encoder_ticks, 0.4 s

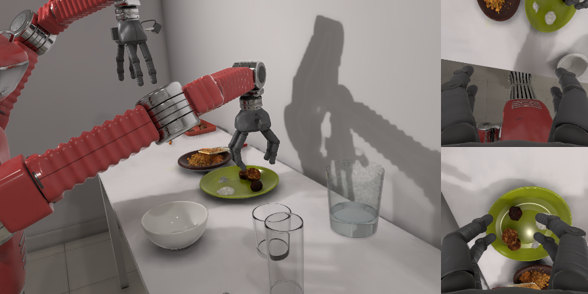R joints 123 6 -113 39 -63 91 45, 729 -118 94, 1 -1 -100, -97 26 -1, 67, tips 18 -42 147, 18 41 146, -18 41 146, -18 -41 146. L joints 158 20 -108 77 -43 104 -36, 504 94 340, 0 0 -100, 0 -100 0, 126, tips 18 74 147, 18 -74 147, -18 -74 147, -18 74 147. Torso joints 209. Camera 127 -946 483, 49 81 -32, 84 -53 -8
3449,2121,761,2496,1327,3081,2556,67,18,-42,147,18,41,146,-18,41,146,-18,-41,146,3842,2274,814,2920,1559,3226,1642,126,18,74,147,18,-74,147,-18,-74,147,-18,74,147,209

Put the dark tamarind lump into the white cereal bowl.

3464,2180,740,2663,1279,2975,2648,37,18,-25,147,18,26,146,-18,26,147,-18,-26,146,3842,2274,814,2920,1559,3226,1642,126,18,74,147,18,-74,147,-18,-74,147,-18,74,147,209
